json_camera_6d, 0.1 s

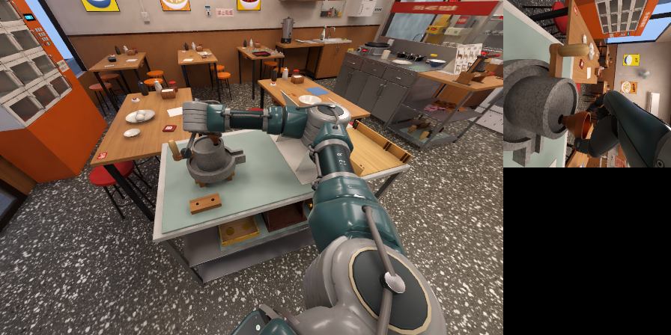R -151 -138 650, 41 8 91, -83 -38 41, 32, tips 16 14 124, 16 77 126, 6 45 62, -10 43 56, -22 42 51. Base. Head -42 44. Camera 1390, 0 -72 -70
{"arm": {"position": [-0.151, -0.138, 0.650], "rotation": [-0.380, 0.920, 0.096, -0.827, -0.384, 0.411], "gripper": 0.032, "thumb": [0.016, 0.014, 0.124], "index": [0.016, 0.077, 0.126], "middle": [0.006, 0.045, 0.062], "ring": [-0.010, 0.043, 0.056], "little": [-0.022, 0.042, 0.051]}, "base": [0.000, 0.000, 0.000], "head": [-0.734, 0.766]}

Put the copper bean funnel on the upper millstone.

{"arm": {"position": [-0.152, -0.130, 0.659], "rotation": [-0.377, 0.921, 0.096, -0.827, -0.382, 0.413], "gripper": 0.017, "thumb": [0.016, 0.033, 0.122], "index": [0.017, 0.059, 0.123], "middle": [0.006, 0.045, 0.062], "ring": [-0.010, 0.042, 0.056], "little": [-0.021, 0.041, 0.051]}, "base": [0.000, 0.000, 0.000], "head": [-0.734, 0.767]}
